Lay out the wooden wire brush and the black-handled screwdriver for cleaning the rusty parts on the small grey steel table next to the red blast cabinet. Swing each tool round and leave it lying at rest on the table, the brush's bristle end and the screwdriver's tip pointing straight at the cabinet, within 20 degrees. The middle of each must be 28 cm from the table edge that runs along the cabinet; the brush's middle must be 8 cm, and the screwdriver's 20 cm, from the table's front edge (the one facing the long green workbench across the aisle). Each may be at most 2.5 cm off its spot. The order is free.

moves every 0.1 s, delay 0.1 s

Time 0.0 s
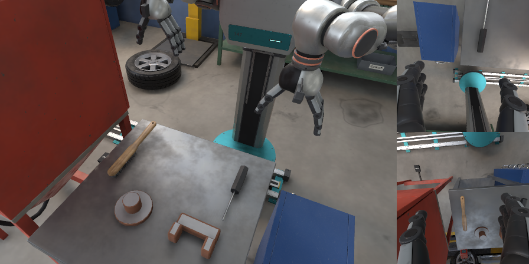C544 R469590448500600500591500458126t500425645i523574647m500574647r477574647e428547519 L558604375500600500409500542126t500576645i523426647m500426647r477426647e635560404

hold
R504500507
R509500518
R513499528
R516500533
R516500532
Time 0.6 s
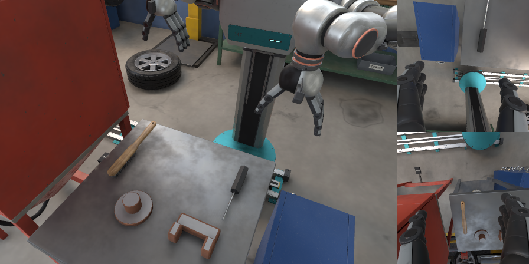C544 R473590458500600499591500458126t500425645i523574647m500574647r477574647e426547523 L558604375500600500409500542126t500576645i523426647m500426647r477426647e635560404

R515499528
R510500519
R504501508
hold
hold
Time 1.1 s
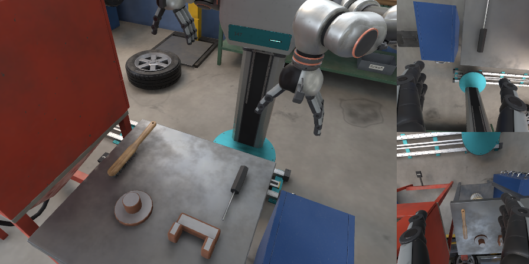C544 R479590468500600499591500458126t500425645i523574647m500574647r477574647e424547529 L558604375500600500409500542126t500576645i523426647m500426647r477426647e635560404

hold
B500496496
B500486486
B500472474
B501460462
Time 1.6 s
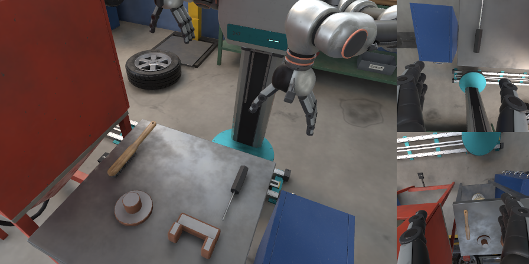C544 R475590472499600500590501456126t500425645i523574647m500574647r477574647e422547533 L551605376499600500410499544126t500576645i523426647m500426647r477426647e630560404

B502450453
B503444447
B506441444
B509443445
B511449450
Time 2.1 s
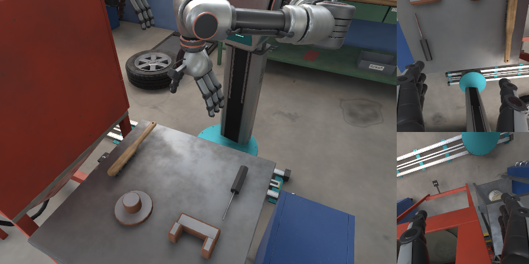C544 R439590502500600500581500441126t500425645i523574647m500574647r477574647e398547573 L498604395500600500419500559126t500576645i523426647m500426647r477426647e579560408

B511457457
R502499498 B509467467
B506480479
B503493492
hold
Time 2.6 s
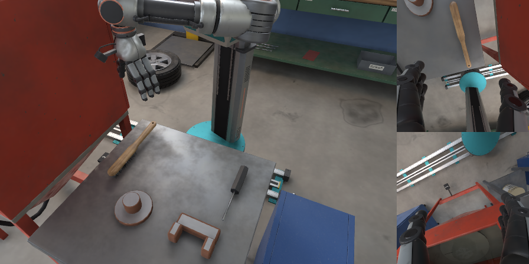C544 R411590530501600499571499429126t500425645i523574647m500574647r477574647e383547605 L453604415501600500429501571126t500576645i523426647m500426647r477426647e537560415

hold
hold
hold
hold
hold
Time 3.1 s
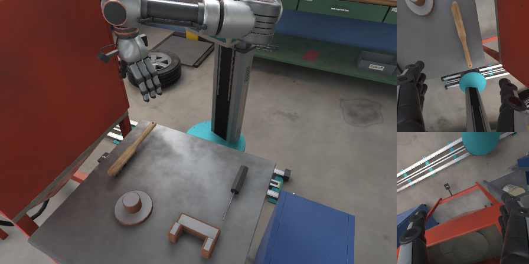C544 R413590528500600500571500430126t500425645i523574647m500574647r477574647e383547604 L455604413500600500429500570126t500576645i523426647m500426647r477426647e537560414

hold
hold
hold
L510505495500499500500t500497500i500503500m500503500r500503500
L521511488500497500500t500491500i500509500m500509500r500509500
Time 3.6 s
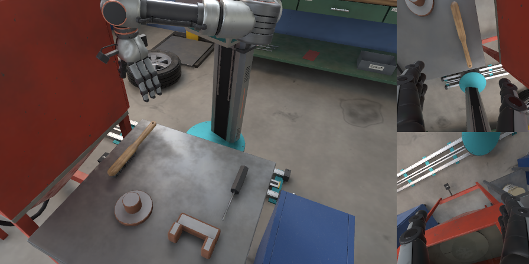C544 R412590528500600500571500430126t500425645i523574647m500574647r477574647e383547604 L455605413500600500429500570126t500576645i523426647m500426647r477426647e537560414

L532515481500496500500t500488500i500512500m500512500r500512500
L538518478500496500500t500489500i500511500m500511500r500511500
L540519477500495500500t500491500i500511500m500511500r500511500
L541519477500495500500t500493500i500511500m500511500r500511500
L541520477500495500500t500494500i500511500m500511500r500511500
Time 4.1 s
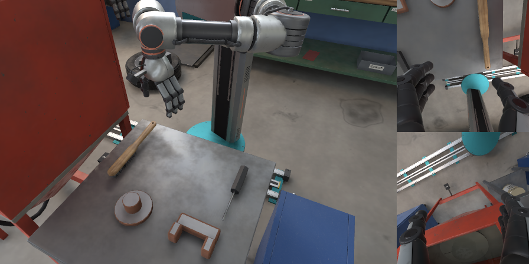C544 R413590528500600500571500430126t500425645i523574647m500574647r477574647e383547604 L475614402500600500423500564102t500562646i523442647m500442647r477442647e554565410

L541520476500495499500t500494500i500511500m500511500r500511500
L541520476500495499500t500493500i500511500m500511500r500511500
L541520477500495500500t500492499i500511500m500511500r500511500
L541519477500495500500t500491499i500505500m500505500r500505500e536506505
L541519476500495500500t500490500i500504500m500504500r500504500
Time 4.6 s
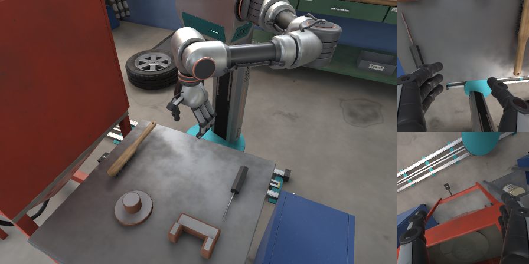C544 R412590528500600500571500430126t500425645i523574647m500574647r477574647e383547604 L498625389500600500418500557077t500553645i523458647m500458647r477458647e576572410

L541519476500495500500t500490500
L542521477500494499500t500499500i500503500m500503500r500503500
L541522477500494499500t500490499i500508499m500508499r500508499
L539523477500495500500t500498500i500501500m500501500r500501500
L535527480500496500500t500499500
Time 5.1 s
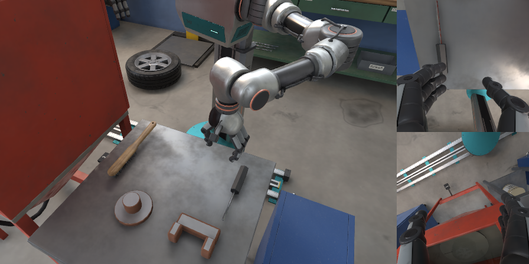C544 R412590528500600500571500430126t500425645i523574647m500574647r477574647e383547604 L521637376500600500412500548061t500543645i523464646m500464646r477464646e593577414

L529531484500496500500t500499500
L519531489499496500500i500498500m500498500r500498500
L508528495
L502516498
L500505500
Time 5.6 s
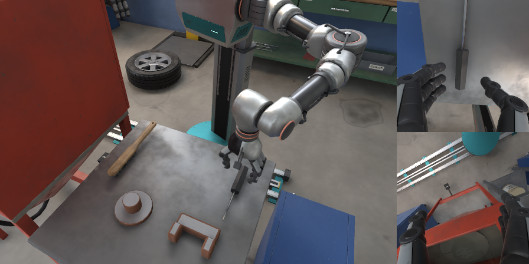C544 R412590528500600500571500430126t500425645i523574647m500574647r477574647e383547604 L532653370500600500409500542062t500541645i523461647m500461647r477461647e600582416

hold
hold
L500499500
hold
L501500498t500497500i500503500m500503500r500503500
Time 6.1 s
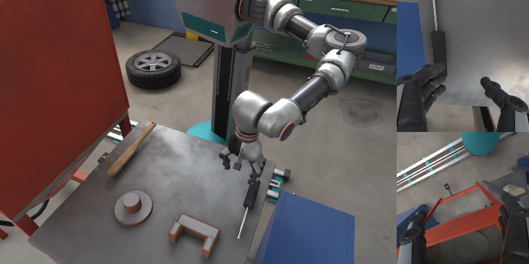C544 R412590528500600500571500430126t500425645i523574647m500574647r477574647e383547604 L532653370500600500409500542062t500541645i523461647m500461647r477461647e600582416

L506500491499499498500t500495500i500505500m500505500r500505500
L511500482498499495500t500495500
L516502473497499493500t500499500i500501500m500501500r500501500
L519506470496498492500t500493499i500504499m500504499r500504499e487497494
L513518480496498492500t500498500i500502500m500502500r500502500
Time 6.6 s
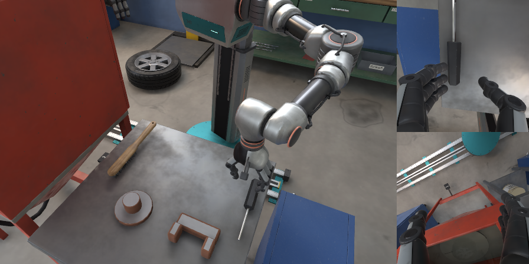C544 R412590528500600500571500430126t500425645i523574647m500574647r477574647e383547604 L537653362506600497409507541054t500537645i523465647m500465647r477465647e597582415

L505528492497498493500t500494499i500503499m500503499r500503499
L501527498498499496500t500500501i500500501m500500501r500500501
L500519500
L500510500t500501500i500499500m500499500r500499500
Lt500503501
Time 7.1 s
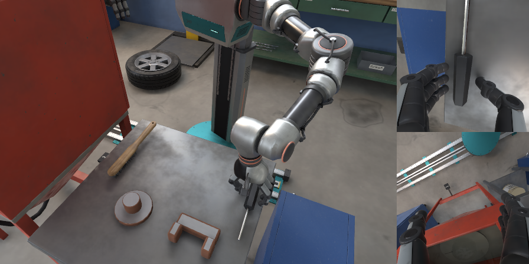C544 R412590529500600500571500430126t500425645i523574647m500574647r477574647e383547604 L540664357515599494409516538047t500531644i523467647m500467647r477467647e591584413

Lt500505501
hold
L503507499t500500501i500503500m500503500r500503500
L503505499t500493501i500508500m500508500r500508500
L503502499t500490501i500512500m500512500r500512500
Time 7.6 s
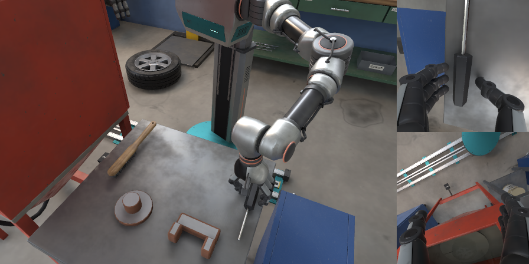C544 R412590529500600500571500430126t500425645i523574647m500574647r477574647e383547604 L540664357514599494409516538046t500531644i523468646m500468646r477468646e592584413

Lt500489501i500512500m500512500r500512500
Lt500489500i500512500m500512500r500512500
Lt500497500i500501500m500501500r500501500
Lt500488496i500504498m500504498r500504498
Lt500479490i500509496m500509496r500509496
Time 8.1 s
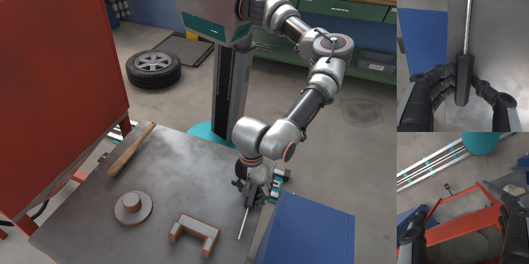C544 R412590528500600500571500430126t500425645i523574647m500574647r477574647e383547604 L541664356515599493409517538026t500523645i523479647m500479647r477479647e592584413

Lt500476488i500513495m500513495r500513495
Lt500477489i500514495m500514495r500514495
Lt500479491i500515495m500515495r500515495
hold
L500499500
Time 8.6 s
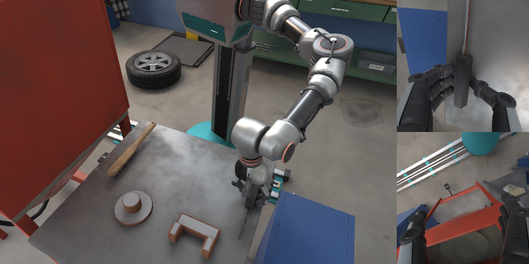C544 R412590528500600500571500430126t500425645i523574647m500574647r477574647e383547604 L541664356516599494409517538021t500518643i523479646m500479646r477479646e592584413

L500493500
L500487500
L500480500500503500500
L498474501500506500500
L493477502500509500500
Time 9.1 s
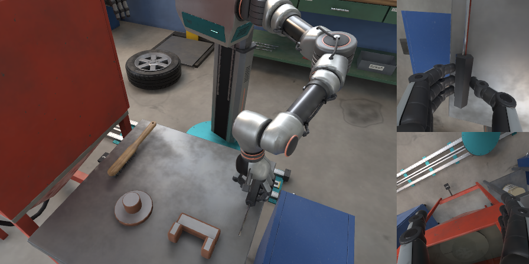C544 R412590528500600500571500430126t500425645i523574647m500574647r477574647e383547604 L541657356516599493410517541021t500518643i523480646m500480646r477480646e593583414

L489483503500510500500
L492491502500506500500
hold
L500500500
hold
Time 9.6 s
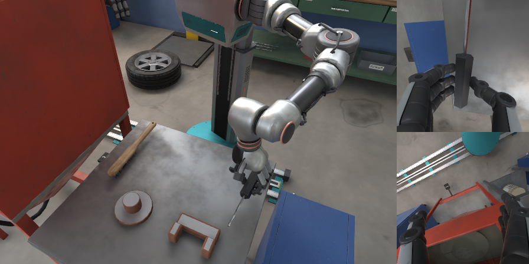C544 R412590528500600500571500430126t500425645i523574647m500574647r477574647e383547604 L538651357515599491415517551021t500518643i523480646m500480646r477480646e593580414

L499500501500501500500
L491500503500508499500
L483499505500515500500
L476499508500520500500
L473498509500524500500
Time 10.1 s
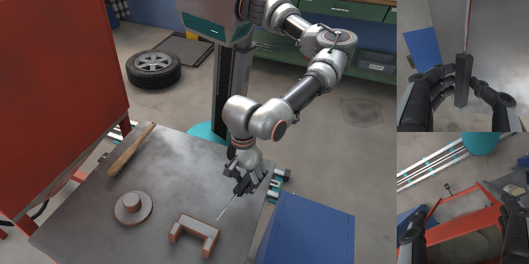C544 R412590528500600500571500430126t500425645i523574647m500574647r477574647e383547604 L533651359513598489425517563021t500518643i523480646m500480646r477480646e592580413

Re500501500 L471498509500526500500e489496497
L471499509500526500500e487496496
L471499509500526500500
L471498509500526501500
L471498509500526501500
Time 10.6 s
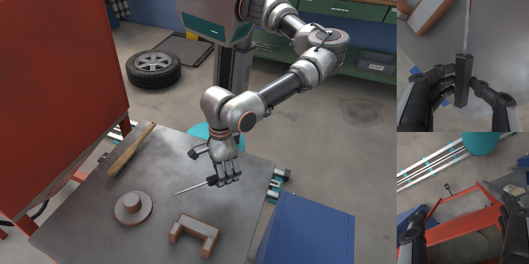C544 R412590528500600500571500430126t500425645i523574647m500574647r477574647e383547604 L516650364507598484465518592021t500518643i523480646m500480646r477480646e585579412

L471499509500526500500
L471501509500526500500
L471503509500526500500t500480491
L475509508500526500500
L479515506501524501500
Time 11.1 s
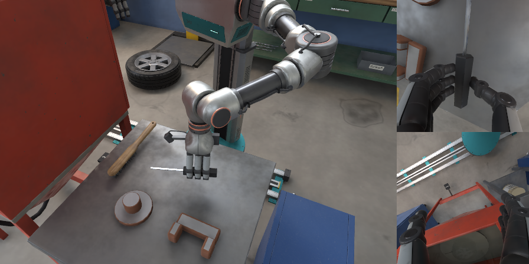C544 R412590528500600500571500430126t500425645i523574647m500574647r477574647e383547604 L500651369498598482515518597021t500518643i523480646m500480646r477480646e578580410

L487518504501520501500
L493519502500516500500
L498517501499509500500
L500514501
L500508500
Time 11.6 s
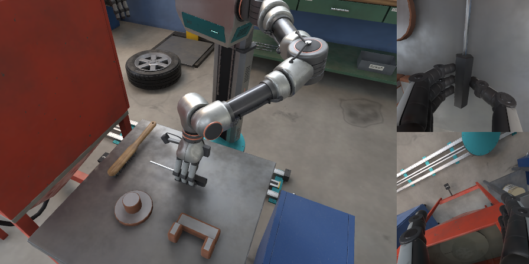C544 R412590528500600500571500430126t500425645i523574647m500574647r477574647e383547604 L494661370493598484542517589021t500518643i523480646m500480646r477480646e574585409

hold
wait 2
Lt500490497i500507498m500507498r500507498
Lt500499500i500501500m500501500r500501500
Lt500501500i500499500m500499500r500499500
Lt500501500i500498500m500498500r500498500
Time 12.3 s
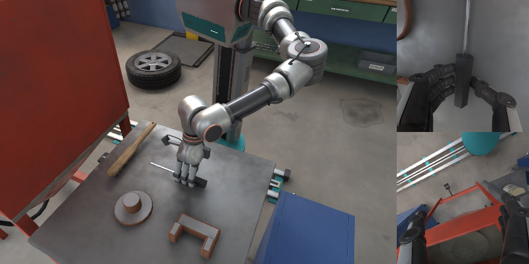C544 R412590528500600500571500430126t500425645i523574647m500574647r477574647e383547604 L494662370493598484542518589022t500520644i523480646m500480646r477480646e573585409

Lt500501500i500498500m500498500r500498500
Lt500502500i500497500m500497500r500497500
Lt500510500i500492500m500492500r500492500
Lt500512501i500490500m500490500r500490500
Lt500511501
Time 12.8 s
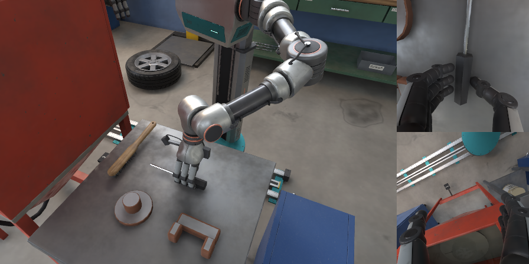C544 R412590528500600500571500430126t500425645i523574647m500574647r477574647e383547604 L494662370493598484542518589030t500523644i523476646m500476646r477475646e574585409

hold
Lt500504500
hold
hold
Lt500501500
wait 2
L500488500t500506500i500494500m500494500r500494500e502492500
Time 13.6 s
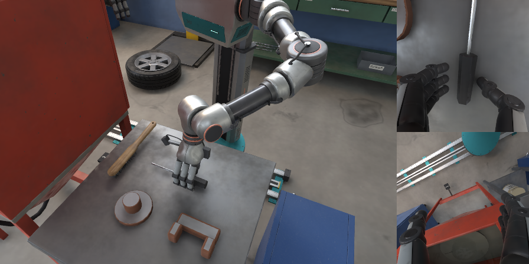C544 R412590528500600500571500430126t500425645i523574647m500574647r477574647e383547604 L494662370493598484542518589049t500534645i523467646m500467646r477467646e574585409

L499476500500499500500e503486500
L497472502501493500500t500506500
L492474504502485499500i500497500m500497500r500497500
L481477507503478499500
L471481510503474499500
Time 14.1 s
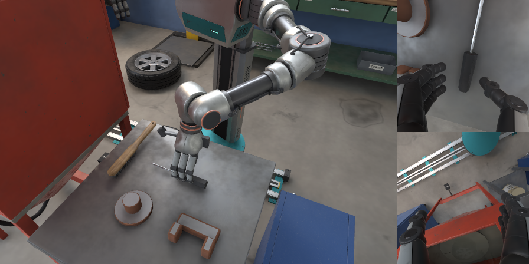C544 R413590528500600500571500430126t500425645i523574647m500574647r477574647e383547604 L494653371494599484535517592060t500539645i523462646m500462646r477462646e572580409

L464489513503472499500
L461496515503471500500
L461499516503470500500
L460500516503470501500
L460501515503471501500
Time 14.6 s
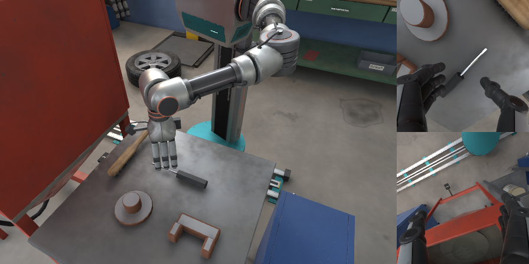C544 R412590528500600500571500430126t500425645i523574647m500574647r477574647e383547604 L476646378502599490483511598062t500541645i523461646m500461646r477461646e551578409

L461501515503471501500
L461500516502470502500
L461500516502471503500
L464503515501472503500
L468508513501474502500
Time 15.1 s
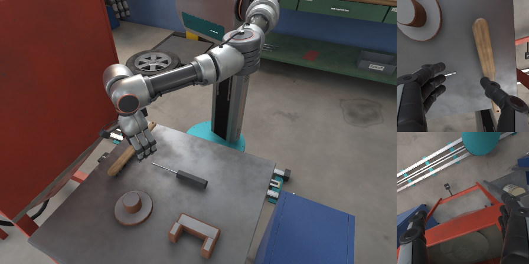C544 R412590528500600500571500430126t500425645i523574647m500574647r477574647e383547604 L451646387503600498428503569062t500541645i523461646m500461646r477461646e528581415

L477514509501480502500
L487517505500486502500
L496511501500492501500
L500503500500498501500
hold
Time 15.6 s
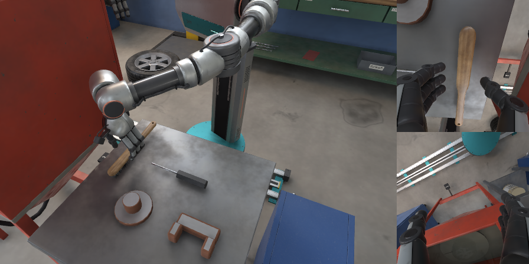C544 R412590528500600500571500430126t500425645i523574647m500574647r477574647e383547604 L441652392501600500409501541062t500541645i523461646m500461646r477461646e518585420

hold
L499509501t500497500i500503500m500503500r500503500
L498517502500501500500t500496500i500502500m500502500r500502500
L499518502t500488499i500506500m500506500r500506500
L500514500t500498500i500501500m500501500r500501500
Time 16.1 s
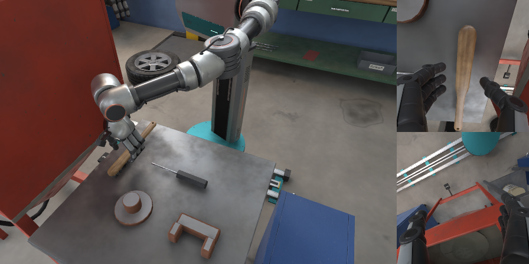C544 R412590528500600500571500430126t500425645i523574647m500574647r477574647e383547604 L440656392500600500409500541059t500539645i523463646m500463646r477463646e518587420

L500507500t500489498i500506499m500507499r500507499
Lt500503500i500500501m500500501r500500501
L501501500i500500501m500499500r500499500
Lt500505501i500498500m500498500r500498500
Lm500499500r500499500
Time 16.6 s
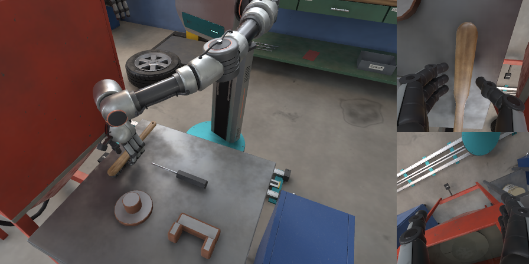C544 R412590528500600500571500430126t500425645i523574647m500574647r477574647e383547604 L440660392500600500409500542050t500534644i523466647m500466647r477466647e518589420

hold
Lt500494500i500506500m500505500r500506500
Lt500488500i500512500m500511500r500511500
Lt500488500m500512500r500512500
Lt500488500i500512500m500512500r500512500
Lt500489500i500511500m500512500r500512500
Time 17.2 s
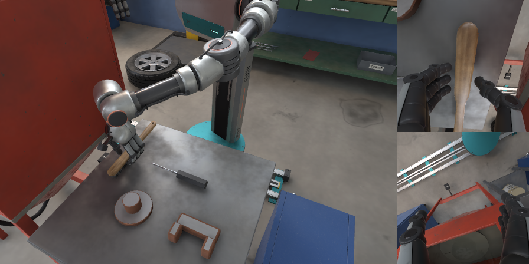C544 R412590528500600500571500430126t500425645i523574647m500574647r477574647e383547604 L440660392500600500409500542037t500528645i523474646m500473647r477473647e518589420

Lt500494498i500503499m500503499r500503499
Lt500486495i500506498m500506498r500506498
Lt500476489i500510496m500510496r500510496
L500494500t500475489i500512496m500512496r500512496
L500485500t500475489i500514495m500514495r500515495
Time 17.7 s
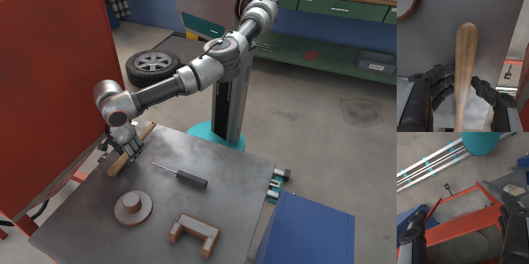C544 R412590528500600500571500430126t500425645i523574647m500574647r477574647e383547604 L440660392500600500409500542025t500522644i523479646m500479647r477479647e518589420

L503478501500505500500i500515495
L509476503500512500500
L511482504500512500500
hold
L501499500
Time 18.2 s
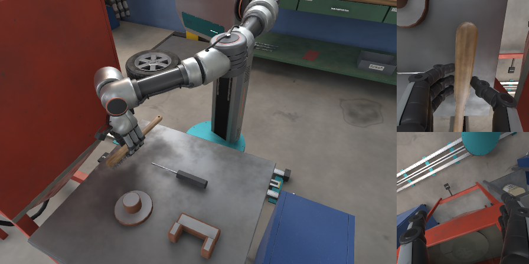C544 R412590528500600500571500430126t500425645i523574647m500574647r477574647e383547604 L443650393500600500415500553024t500521644i523479646m500479646r477479647e523584417

hold
hold
L510499503500509500500
L520499506500518500500
Re500500499 L527499507501523500500e529494489
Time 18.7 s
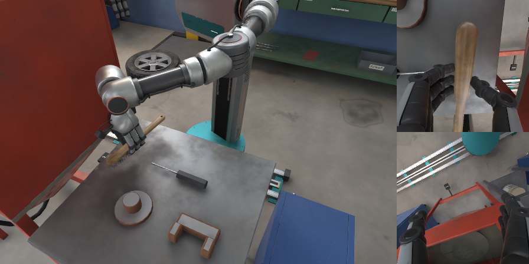C544 R412590528500600500571500430126t500425645i523574647m500574647r477574647e383547604 L444650393500600500417500556024t500521644i523479646m500479646r477479647e525583416

L530500508501527500500
L532500509500529500500
L532499510500529499500
L532499509501529499500
L533500509501529499500
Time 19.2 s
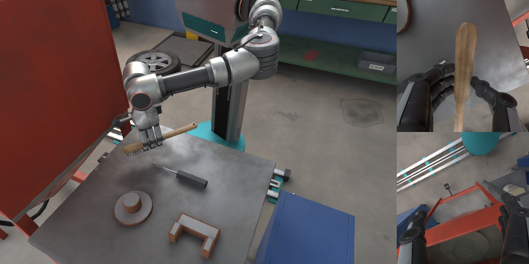C544 R412590528500600500571500430126t500425645i523574647m500574647r477574647e383547604 L460650398499600499453500588024t500521644i523479646m500479646r477479647e543581410

L533500509501529500500
L532500509501529500500
L531503509501529499500
L529508509500528499500
L522513507500524499500
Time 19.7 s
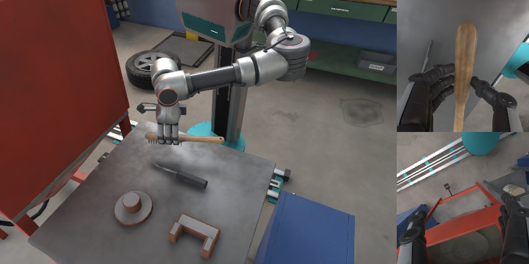C544 R412590528500600500571500430126t500425645i523574647m500574647r477574647e383547604 L480650404500600500514500599024t500521644i523479646m500479646r477479647e562581408

L515516504501519500500
L507517501501511500500
L503516500
L500509501
L500503501
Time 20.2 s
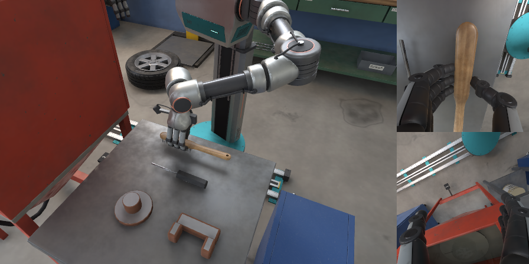C544 R412590528500600500571500430126t500425645i523574647m500574647r477574647e383547604 L487659406500600500542500591024t500521644i523479646m500479646r477479647e568585409

hold
hold
Lt500482493i500511497m500511497r500511496
Lt500494498i500504499m500504499r500504499
Lt500501500i500499500m500499500r500499500
Lt500501500i500499500m500499500r500499500
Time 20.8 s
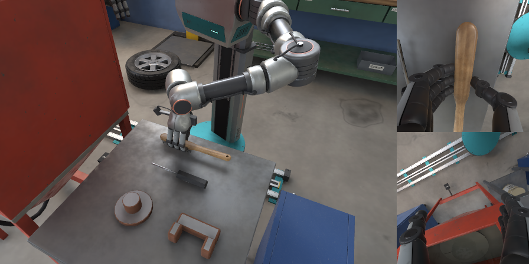C544 R412590528500600500571500430126t500425645i523574647m500574647r477574647e383547604 L487660406500600500542500591024t500521644i523479646m500479646r477479647e568585409

Lt500501500i500498500m500498500r500498500
Lt500502500i500498500m500498500r500497500
Lt500505500i500494500m500494500r500494500
Lt500513500i500489500m500489500r500489500
Li500489500m500489500r500490500
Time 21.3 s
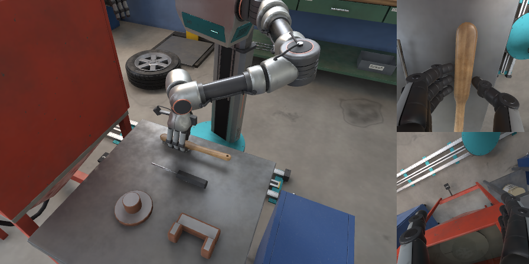C544 R412590528500600500571500430126t500425645i523574647m500574647r477574647e383547604 L487660406500600500542500591032t500525645i523476647m500476647r477475647e568585409

hold
hold
hold
L500498500
L500490500
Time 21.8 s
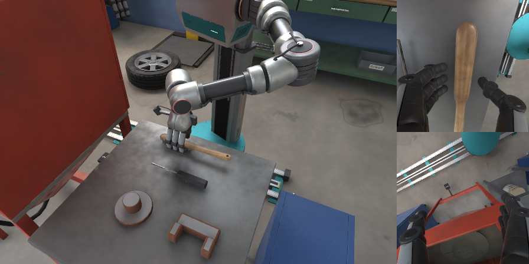C544 R412590528500600500571500430126t500425645i523574647m500574647r477574647e383547604 L487660406500600500542500591054t500536645i523465647m500465647r477466647e568585409

Re500500500 L500481500e501489500
L501471503
L502465506
L503462512
L504462518
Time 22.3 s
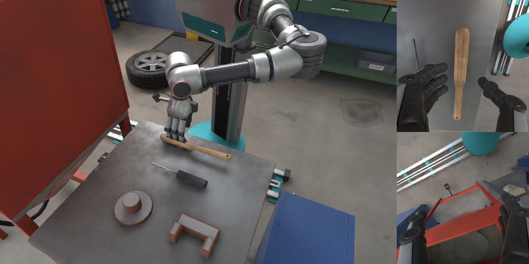C544 R412590528500600500571500430126t500425645i523574647m500574647r477574647e383547604 L487647407500600500542500591054t500536644i523465647m500465647r477465647e570580409

L506465522
L506468522
L505474519
L504480515
L502489508
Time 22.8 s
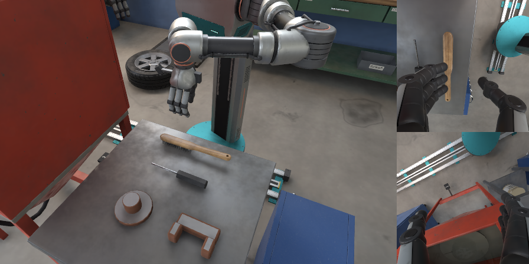C544 R412590528500600500571500430126t500425645i523574647m500574647r477574647e383547604 L491628419500600500542500591054t500536644i523465647m500465647r477465647e573573409

hold
hold
hold
hold
hold
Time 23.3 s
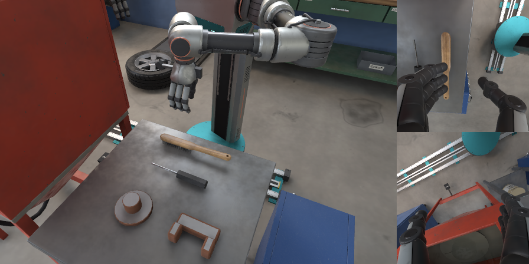C544 R412590528500600500571500430126t500425645i523574647m500574647r477574647e383547604 L491626420500600500542500591054t500536644i523465647m500465647r477465647e573572410

hold
hold
hold
hold
hold
